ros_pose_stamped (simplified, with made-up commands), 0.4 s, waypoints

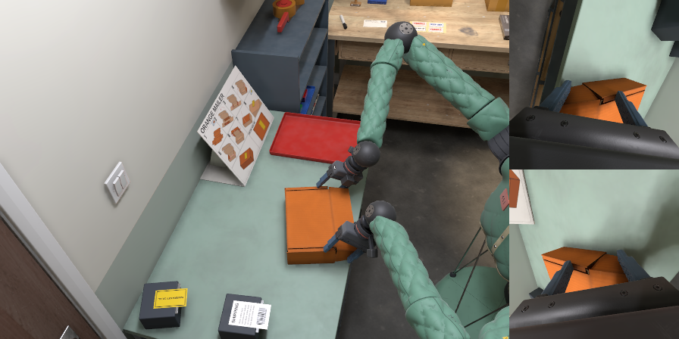R 706 -170 65, 56 -5 -83, -83 -14 -55, 82. L 699 113 65, 56 8 -83, 83 -10 55, 81. Base. Camera 817 922 1320, 10 -69 -72, -99 -4 -10
right_pose: {position: {x: 0.7060, y: -0.1697, z: 0.0646}, orientation: {x: -0.717, y: 0.632, z: -0.236, w: 0.173}}
right_gripper: {position: 0.0816}
left_pose: {position: {x: 0.6986, y: 0.1127, z: 0.0646}, orientation: {x: 0.702, y: 0.648, z: 0.243, w: 0.168}}
left_gripper: {position: 0.0815}
base: {forward: 0.0000, left: 0.0000, turn_left: 0.000}

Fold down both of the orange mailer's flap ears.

right_pose: {position: {x: 0.7073, y: -0.1682, z: 0.0616}, orientation: {x: -0.701, y: 0.633, z: -0.265, w: 0.195}}
right_gripper: {position: 0.0815}
left_pose: {position: {x: 0.7001, y: 0.1115, z: 0.0615}, orientation: {x: 0.687, y: 0.648, z: 0.272, w: 0.186}}
